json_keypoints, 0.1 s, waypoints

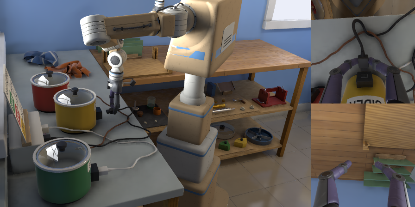R 449 -511 210, 5 -5 -100, 65 76 0, 58, tips 0 -37 146, 0 37 146. L 255 325 54, 4 4 -100, -73 68 0, 19, tips 0 19 145, 0 -17 146. Base. Camera -420 1415 738, 36 -82 -45, -90 -43 6
{"right": {"points": [443.5, -505.8, 330.1, 423.9, -540.9, 210.5, 474.7, -481.9, 210.3], "thumb": [0.0, -37.3, 146.1], "index": [0.0, 37.2, 146.4]}, "left": {"points": [249.8, 320.2, 174.0, 240.8, 338.7, 54.2, 269.3, 312.1, 54.3], "thumb": [0.0, 18.6, 144.8], "index": [0.0, -17.0, 145.7]}, "base": [0.0, 0.0, 0.000]}

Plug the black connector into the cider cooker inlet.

{"right": {"points": [443.4, -505.5, 330.5, 423.9, -540.3, 210.8, 474.2, -481.4, 210.6], "thumb": [0.0, -37.5, 146.1], "index": [0.0, 37.0, 147.1]}, "left": {"points": [260.8, 331.2, 171.6, 260.1, 348.3, 52.2, 277.6, 331.8, 52.2], "thumb": [0.0, -9.1, 130.2], "index": [0.0, 24.0, 120.7]}, "base": [0.2, 0.2, 0.000]}
